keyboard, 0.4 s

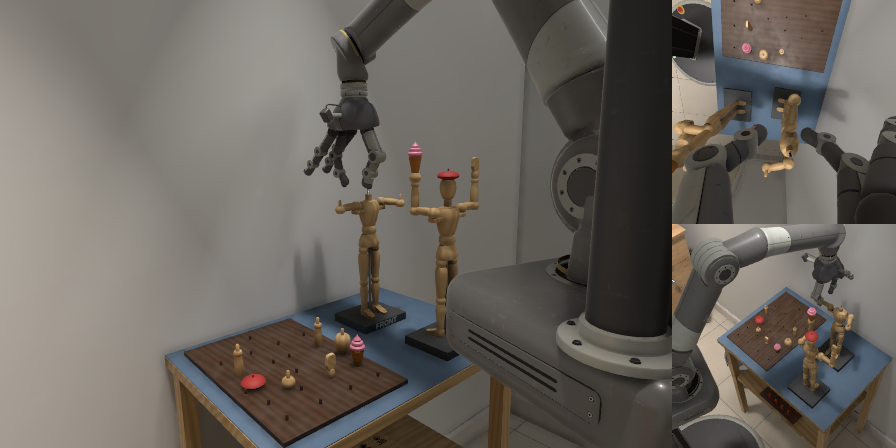R 41 88 1028, 0 100 3, -71 -2 71, 45, tips 0 -35 176, 30 125 157, 0 33 178, -30 124 157. Camera 454, -1 19 98, 100 3 0

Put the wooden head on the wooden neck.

> a38 f26 s74 q13
